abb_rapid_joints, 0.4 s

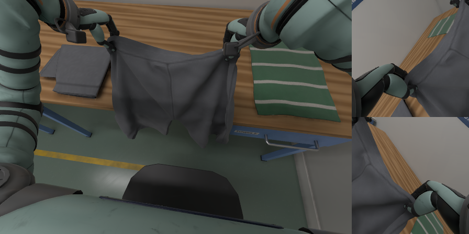R joints 78 47 -40 130 101 -128 113, 454 -71 1038, 7 2 -100, 96 27 8, 0, tips 13 36 102, 14 50 105, 3 48 104. L joints 48 50 1 132 112 -139 88, 456 230 1038, 7 -3 -100, -96 27 -8, 0, tips 16 -37 103, 17 -50 105, 3 -45 103. Torso joints 204. Base. Head 8 55. Camera 151 11 1302, 41 8 -91, 14 -99 -2
T_ROB_R: MoveAbsJ [77.7,46.8,-39.7,129.5,101.5,-128.4,112.5], vmax, fine, tool0;
T_ROB_R: g_MoveTo 0.2;
T_ROB_R: Set_thumb [12.8,36.5,102.4];
T_ROB_R: Set_index [13.6,50.1,104.8];
T_ROB_R: Set_middle [3.1,48.3,104.4];
T_ROB_L: MoveAbsJ [47.6,50.5,0.7,132.5,112.1,-138.8,88.1], vmax, fine, tool0;
T_ROB_L: g_MoveTo 0.0;
T_ROB_L: Set_thumb [15.7,-37.1,102.6];
T_ROB_L: Set_index [17.4,-50.0,105.2];
T_ROB_L: Set_middle [3.2,-45.3,102.9];
Set_torso [203.8];
Set_base [0.0,0.0,0.0];
Set_head [8.0,55.1];

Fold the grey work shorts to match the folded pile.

T_ROB_R: MoveAbsJ [71.8,41.9,-39.3,121.6,89.7,-125.5,104.7], vmax, fine, tool0;
T_ROB_R: g_MoveTo 0.0;
T_ROB_R: Set_thumb [16.0,60.1,89.5];
T_ROB_R: Set_index [16.9,30.3,95.8];
T_ROB_R: Set_middle [4.1,40.0,100.4];
T_ROB_L: MoveAbsJ [46.5,43.1,-2.2,125.2,97.0,-135.3,79.3], vmax, fine, tool0;
T_ROB_L: Set_thumb [16.8,-61.2,88.5];
T_ROB_L: Set_index [16.7,-29.5,95.4];
T_ROB_L: Set_middle [3.8,-40.2,100.1];
Set_base [-0.2,-0.2,0.0];
